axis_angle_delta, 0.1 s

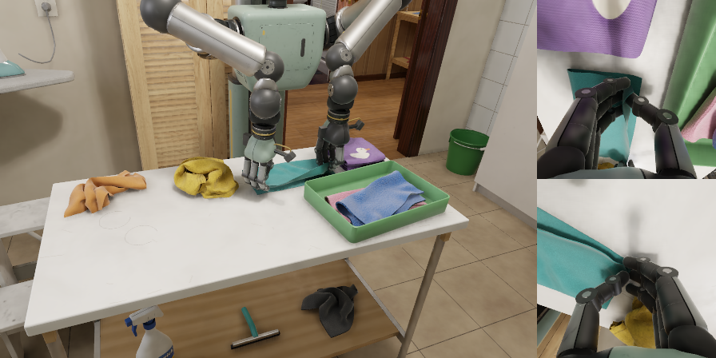R 507 -242 831, -8 0 -100, 58 -81 -4, 0, tips 0 -5 143, 23 5 145, 0 11 148, -23 4 145. L 499 -18 835, -6 0 -100, 100 1 -6, 0, tips 0 6 143, 23 -4 145, 0 -11 148, -23 -5 146. Base. Camera 1327 -592 1374, -78 36 -51, 40 92 3

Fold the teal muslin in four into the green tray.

right position: 0.0 0.0 0.1; gripper: 0.5; thumb: 0.0 -1.0 0.2; index: 0.0 0.7 0.2; middle: 0.0 0.0 -0.1; ring: 0.0 0.7 0.2
left position: 0.2 0.0 0.1; rotation: -0.34 -0.94 0.00 1.0; gripper: 0.6; thumb: 0.0 0.9 0.2; index: 0.0 -0.8 0.1; middle: 0.0 0.0 -0.2; ring: 0.0 -0.7 0.1
base: 0.0 0.0 0.0
